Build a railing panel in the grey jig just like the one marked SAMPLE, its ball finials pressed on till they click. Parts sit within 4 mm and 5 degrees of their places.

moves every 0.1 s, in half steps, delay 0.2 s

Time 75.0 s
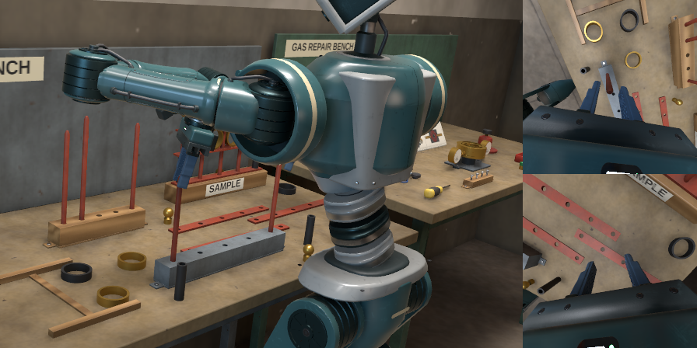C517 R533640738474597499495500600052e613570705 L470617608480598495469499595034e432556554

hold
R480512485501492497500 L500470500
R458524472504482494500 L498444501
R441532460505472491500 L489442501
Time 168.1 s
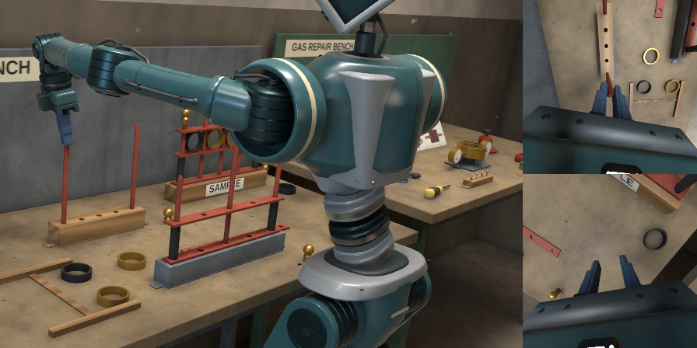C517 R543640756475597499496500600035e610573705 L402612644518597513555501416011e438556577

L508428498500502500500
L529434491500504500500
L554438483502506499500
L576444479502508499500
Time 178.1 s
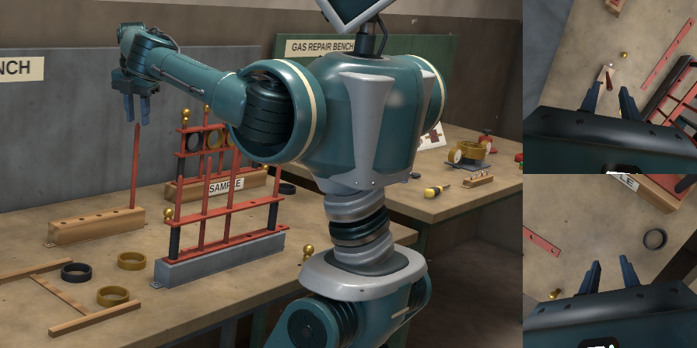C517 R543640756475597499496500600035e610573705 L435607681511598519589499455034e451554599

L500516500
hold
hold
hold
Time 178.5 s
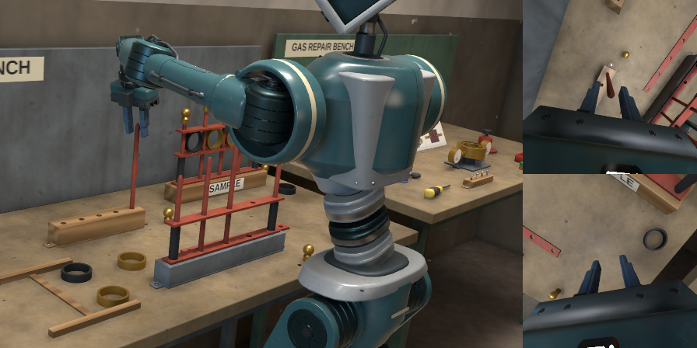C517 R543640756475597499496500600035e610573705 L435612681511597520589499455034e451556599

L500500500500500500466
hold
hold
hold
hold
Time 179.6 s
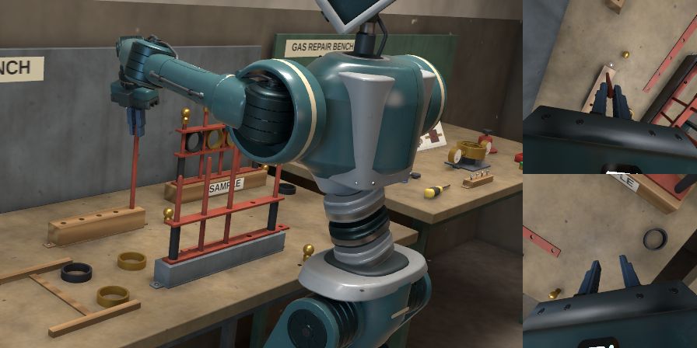C517 R543640756475597499496500600035e610573705 L435612681511598519589499455011e451555599

L507428497
L524428491
L546432480e486446467
L567436472
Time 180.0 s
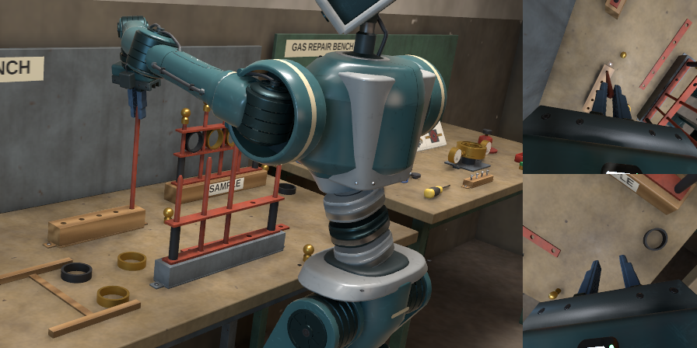C517 R543640756475597499496500600035e610573705 L436597681511598519589499455011e451547597

L582442467
L590448466
L592454465
L594460466
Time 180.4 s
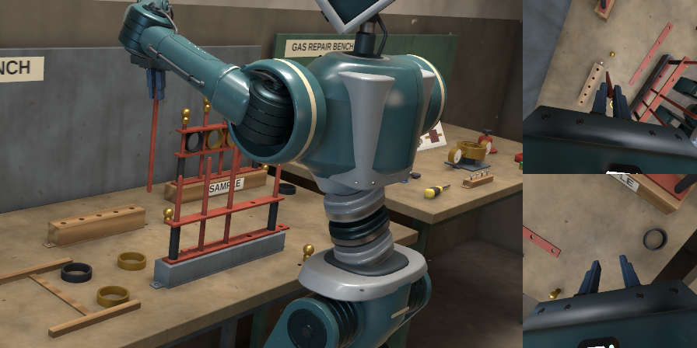C517 R543640756475597499496500600035e610573705 L451584674510598520589500455011e448536588

L597464467
L600468468
L600474468e515462489
L602482469e519464493
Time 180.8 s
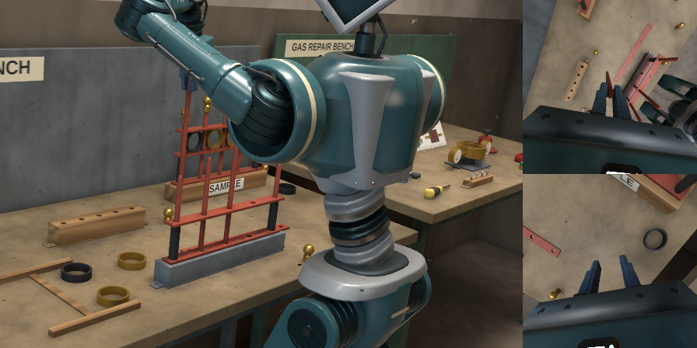C517 R543640756475597499496500600035e610573705 L471576666510598519589500455011e449528583

L602486469e522468500
L604492468e523472507
L600496468e524472508
L590500470e525474510
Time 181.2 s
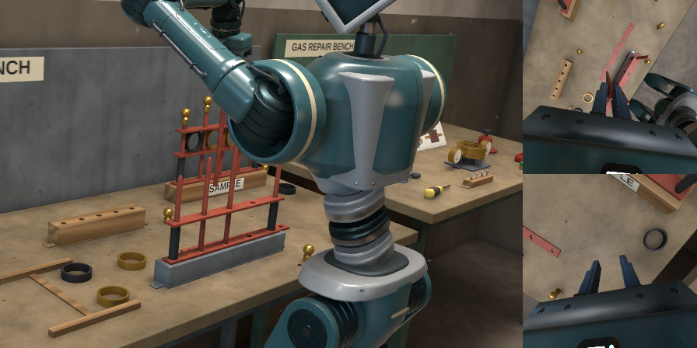C517 R543640756475597499496500600035e610573705 L493572659510598519589499455011e453521582

L572502474
L541510485
L513514494
L498512501
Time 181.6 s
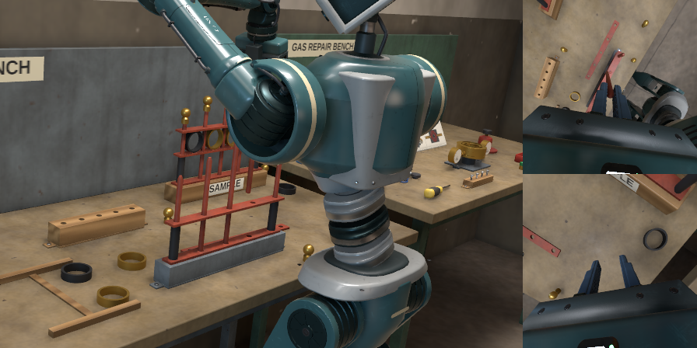C517 R543640756475597499496500600035e610573705 L511573652511598519589499454011e457517584

R500500500 L498504501
hold
hold
hold
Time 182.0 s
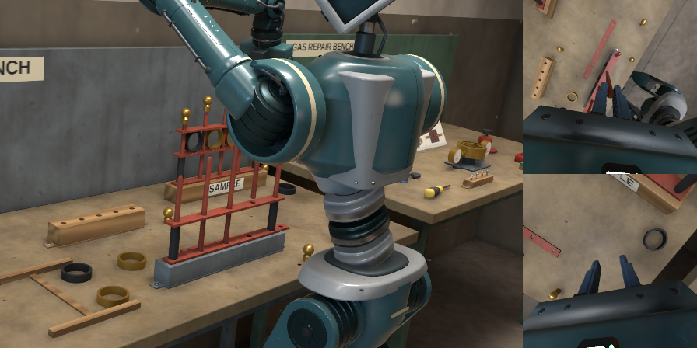C517 R543640756475597499496500600035e610573705 L511575652511598519589499454011e457518585

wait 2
L500506500
L500512500
L500514500
L500512500
L500512500
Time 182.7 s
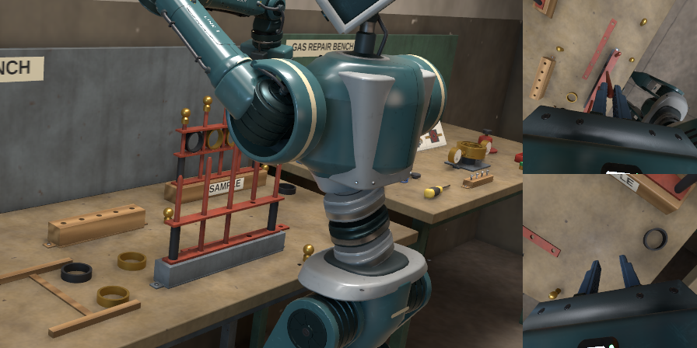C517 R543640756475597499496500600035e610573705 L511577652511598519589499454011e457518585

L500510500
hold
hold
hold
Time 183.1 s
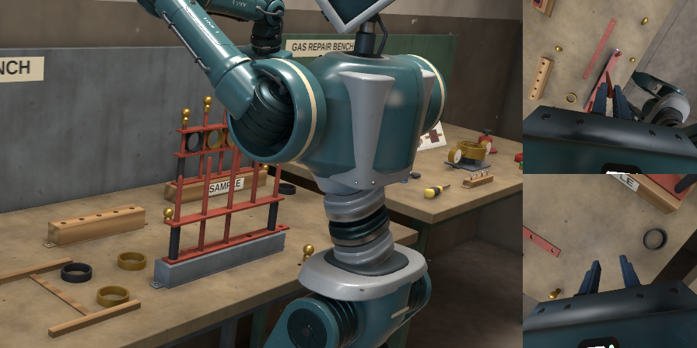C517 R543640756475597499496500600035e610573705 L511579652511598519589499454011e457519586

L500524500
L500550500
L502564499
L502564499
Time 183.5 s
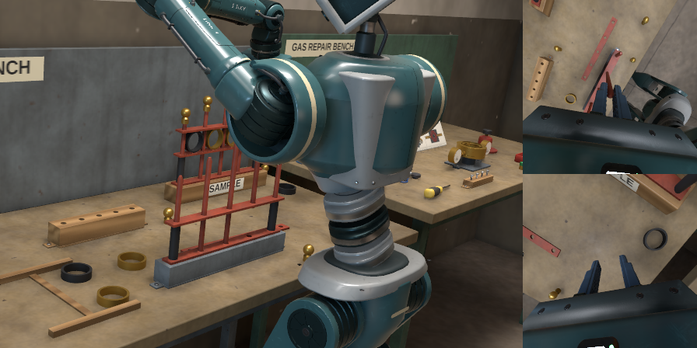C517 R543640756475597499496500600035e610573705 L511585652511598519589499454011e456521587

L502556499
L500546500
L500534500
L500524500e503504507
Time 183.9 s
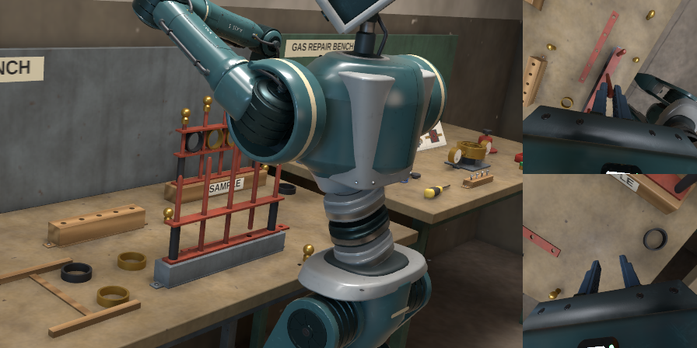C517 R543640756475597499496500600035e610573705 L511596653511598519589499455011e455525589

L500518500
L500516500
L500510500
hold
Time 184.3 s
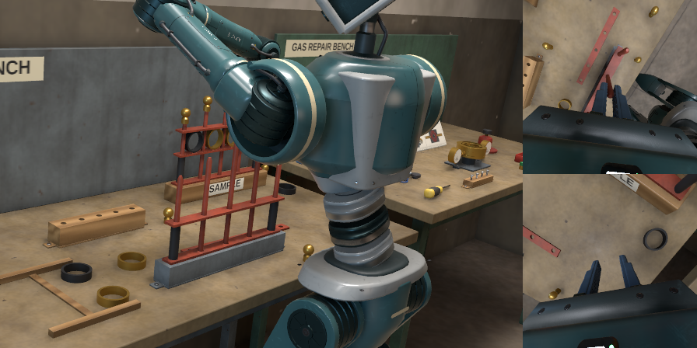C517 R543640756475597499496500600035e610573705 L511602653511598519589499455011e455527591

hold
L500514500
L500530500
L500536500
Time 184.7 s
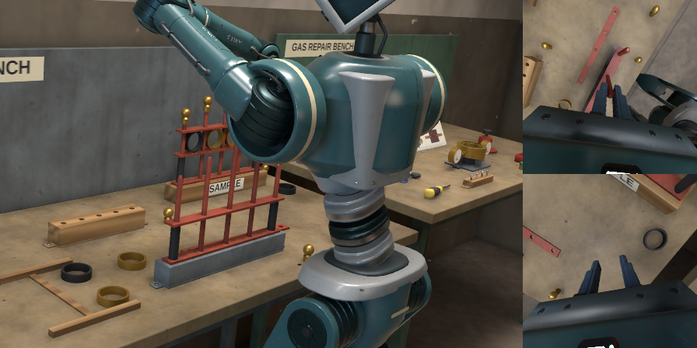C517 R543640756475597499496500600035e610573705 L511604653511598519589499455011e455527592

L500530500
L502524499
L501518497
L499510498
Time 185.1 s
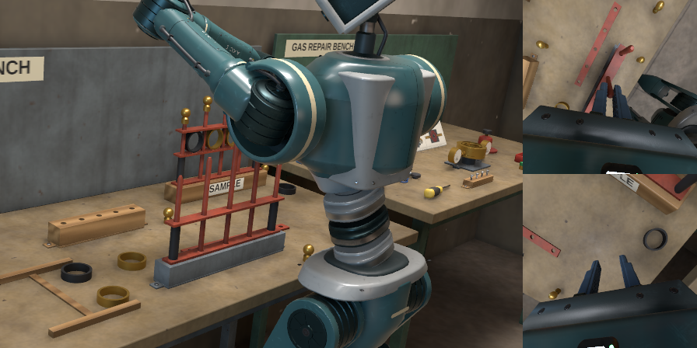C517 R543640756475597499496500600035e610573705 L512611653511598519589499455011e455530594

hold
hold
hold
L500500500501500502523
hold
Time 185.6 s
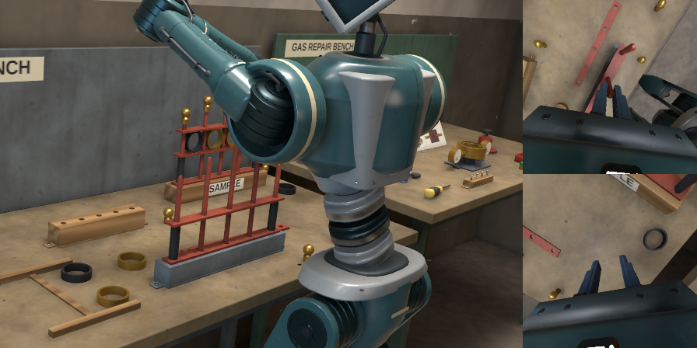C517 R543640756475597499496500600035e610573705 L511612653511598519589499455011e455531594

hold
hold
hold
hold
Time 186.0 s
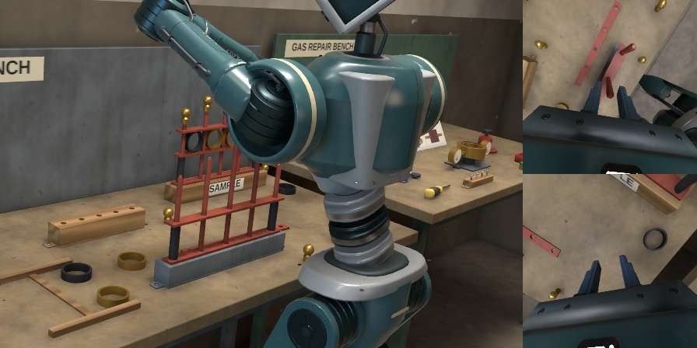C517 R543640756475597499496500600035e610573705 L511612653510598519589500455034e455531594

hold
hold
hold
L500472500
L498448501
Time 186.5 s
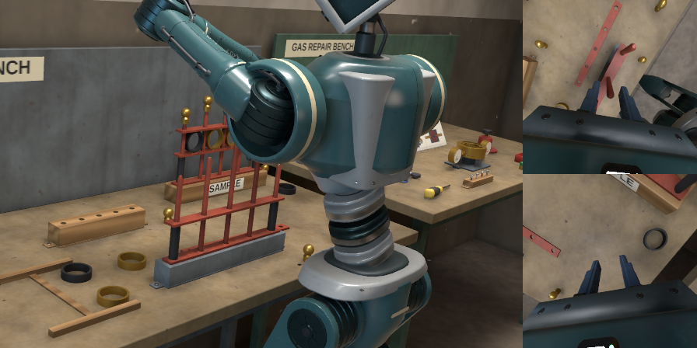C517 R543640756475597499496500600035e610573705 L511612653510598519589500455034e455531594

L495442503502502499500
L484454503505502496500
L457470503510506493500
L433488503515508489500
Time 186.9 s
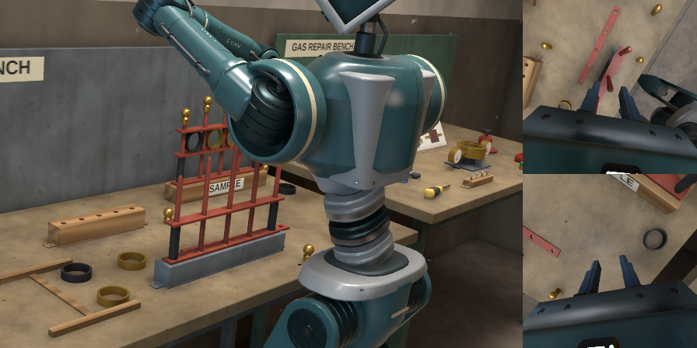C517 R543640756475597499496500600035e610573705 L511602653511597520589500454034e454527590

L416506500518510487500
L407522496520510486500e440554416
L410536488520512486500e448560414
L416544483521512488500
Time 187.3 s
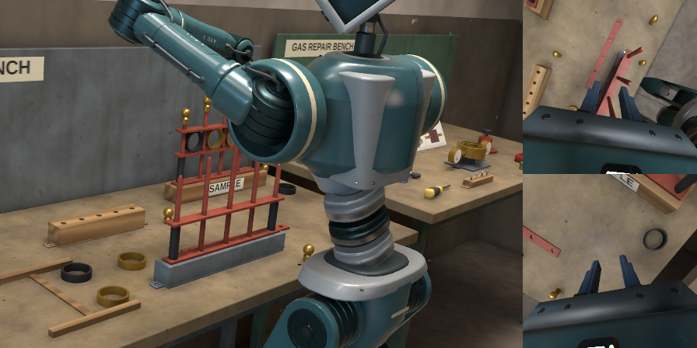C517 R543640756475597499496500600035e610573705 L495601654520593530586498449034e441536575

L422552475519510489500
L427558468517508490500
L434564463517508490500
L440568458515508490500
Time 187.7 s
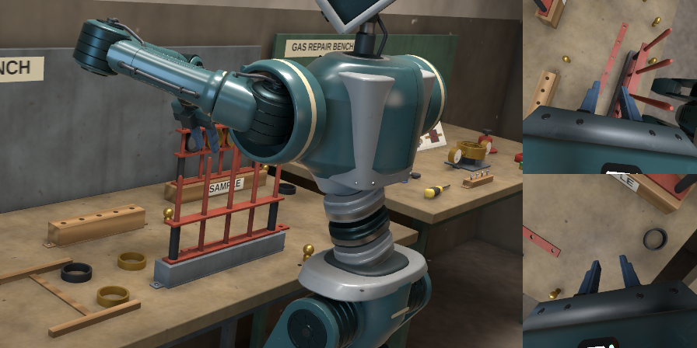C517 R543640756475597499496500600035e610573705 L477610650532585541581498442034e433551557

L446570453514508491500
L452570450512506492500
L455572448510506493500
L458574445508504494500
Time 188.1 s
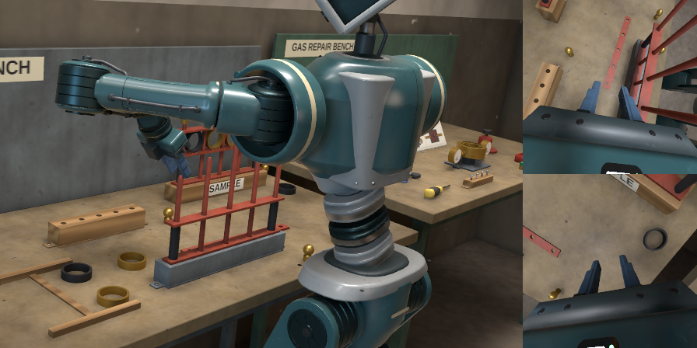C517 R543640756475597499496500600035e610573705 L464625641540578549578499437034e432565541

L462576443507504497500
L463576442507504497500
L465576441507504497500
L467576440505504497500e515530471
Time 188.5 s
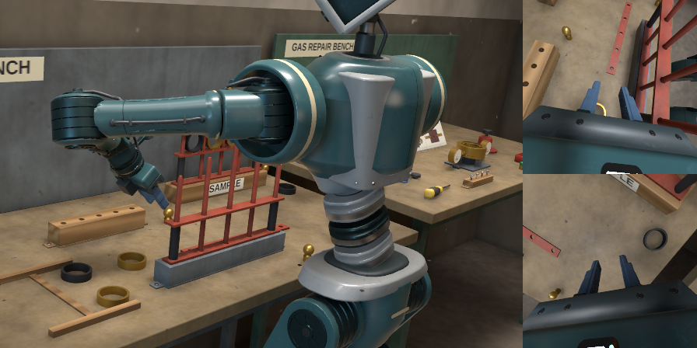C517 R543640756475597499496500600035e610573705 L455641629544573552576500435034e435575530

L470568446504502498500e512522479
L476556454
L485536469502500499500
L494516487
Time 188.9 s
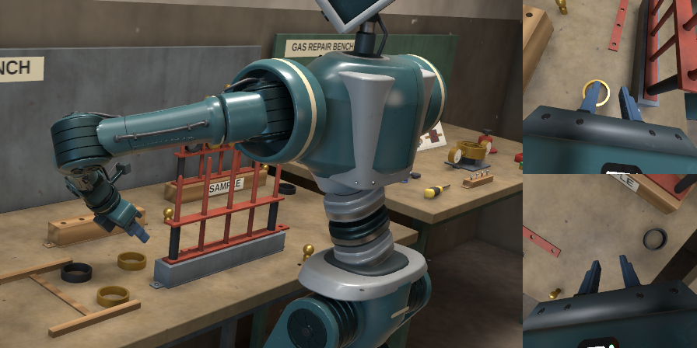C517 R543640756475597499496500600035e610573705 L447656617546570554575501434034e437580525

hold
hold
L500500500
hold
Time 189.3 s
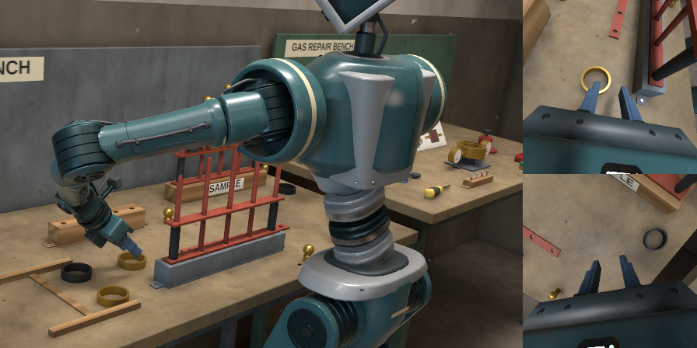C517 R543640756475597499496500600035e610573705 L446660615547570554575501434034e438581524

hold
L509518509500502500500
L518534518
L520540524
L519538522498500501500
L515532517
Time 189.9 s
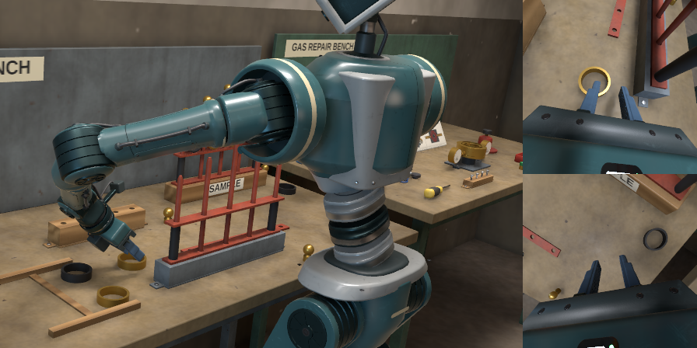C517 R543640756475597499496500600035e610573705 L448664617547570554575501433034e438585528

L512524512
L505512506
hold
hold
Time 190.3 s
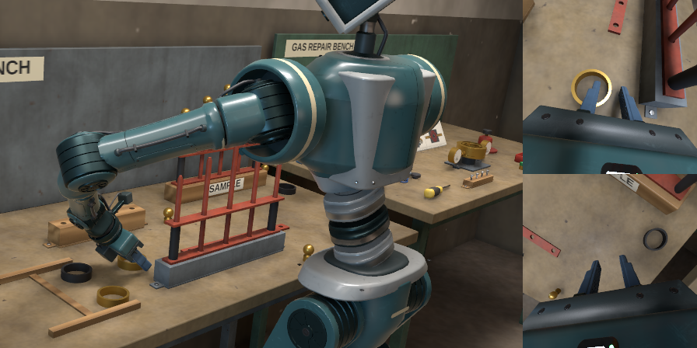C517 R543640756475597499496500600035e610573705 L451671620547570553575501433034e438588532

L500500500500500500466
hold
hold
hold
hold
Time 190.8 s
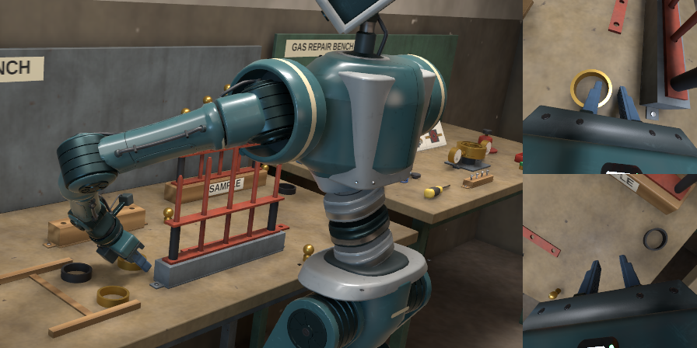C517 R543640756475597499496500600035e610573705 L451671620547570553575501433020e438588532

hold
hold
hold
L503474501498500496500
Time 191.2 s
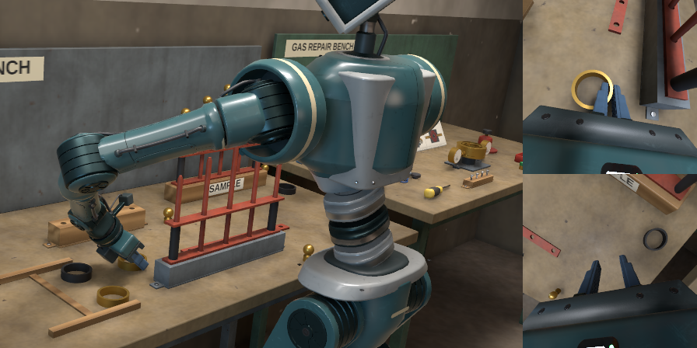C517 R543640756475597499496500600035e610573705 L451671620547570553575501433009e438588532

L506448504494500492500
L519432516484500481500
L534430524472500469500
L545434534467500463500e482476560
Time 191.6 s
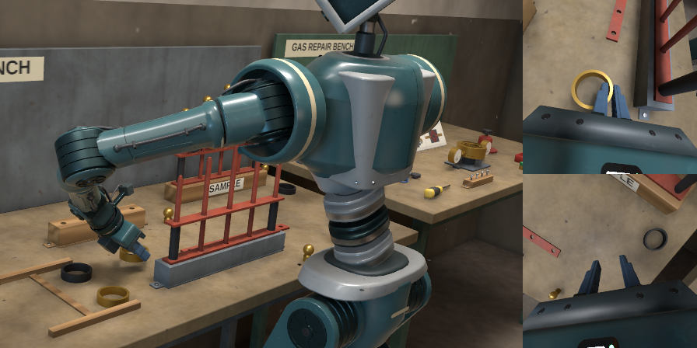C517 R543640756475597499496500600035e610573705 L453662622552570549574491434008e436584532

L551440538465500459500e486484569
L551446538465500459500e492494571
L552450539465502459500e498502574
L553452541465500459500e502508574
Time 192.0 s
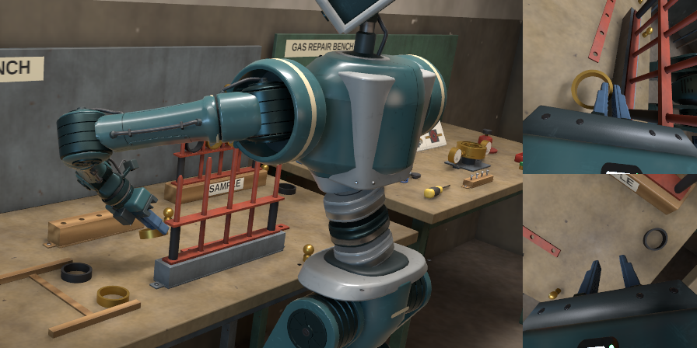C517 R543640756475597499496500600035e610573705 L464649629572562531566454441008e434580546

L551452542465500459500e508510572
L551454542465500459500e512512572
L552454544467500458500
L552452544465500459500
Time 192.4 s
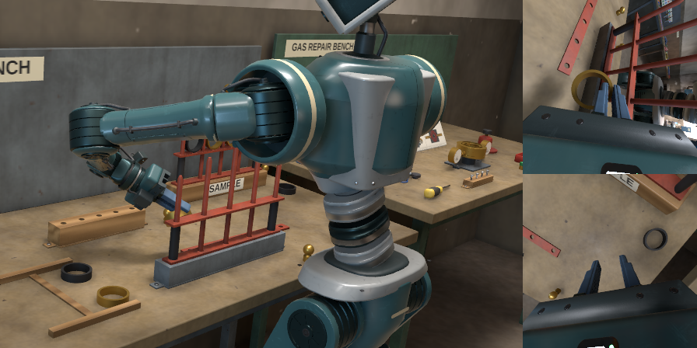C517 R543640756475597499496500600035e610573705 L475639637588544516546422457008e435582562

L553450546466500461500
L554448547466500461500
L551448546466498461500
L545450543470498466500
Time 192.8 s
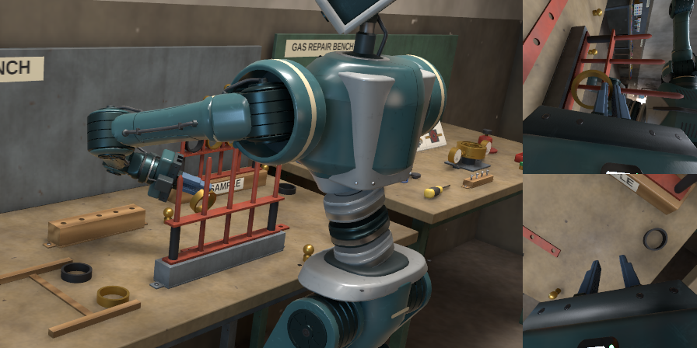C517 R543640756475597499496500600035e610573705 L487628647598519507520404480008e441587575

L537458535478500473500
L521474521488500484500
L509488509494500492500
hold
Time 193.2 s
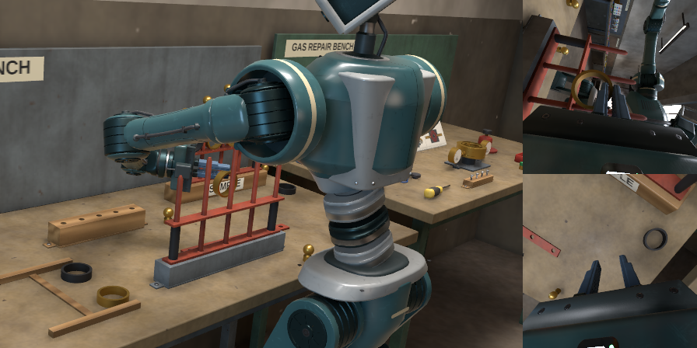C517 R543640756475597499496500600035e610573705 L495619654600500505500400498008e446590583

L503498501
hold
L500500500
hold
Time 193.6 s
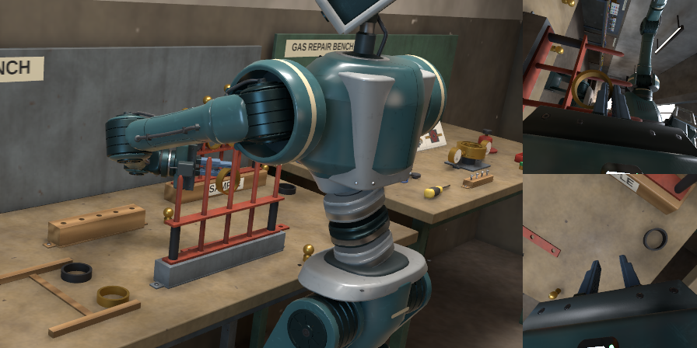C517 R543640756475597499496500600035e610573705 L495619654600499505499400499008e446590583

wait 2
L513504489
L527508478501498502500e487496477
L530510475
L526506476
